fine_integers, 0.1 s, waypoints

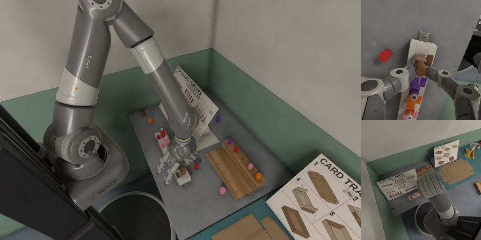R 341 -163 102, -6 1 -100, -98 18 6, 12, tips 0 -19 175, 30 95 176, 0 16 178, -30 96 176. Base. Camera 47 -483 831, 47 51 -72, 71 -70 -3
34108,-16292,10227,19853,-23811,-703,1200,0,-1930,17506,3034,9473,17605,0,1600,17761,-3034,9593,17614,0,0,0

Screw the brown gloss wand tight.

34115,-16317,10230,19907,-23758,-693,96,0,-1430,17306,3034,9458,17610,0,850,17461,-3034,9556,17631,18,-4,2
